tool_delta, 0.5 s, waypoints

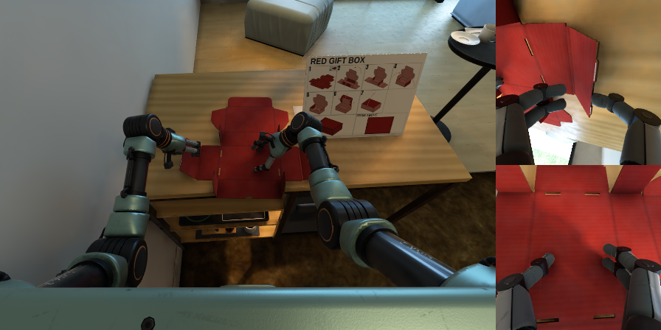R 35 691 476, -59 81 7, 1 -8 100, 73, tips 0 -45 145, 12 45 147, -12 45 147. L -210 652 473, 24 91 34, -97 22 10, 33, tips 0 26 129, 12 -24 131, -12 -24 131. Base. Head 0 57. Camera 1533, 0 84 54, 100 0 0

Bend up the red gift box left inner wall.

R493499510500500500496t500504500i500500500m500503501 L497463501506501500493t500494500i500501500m500500500 B500499500
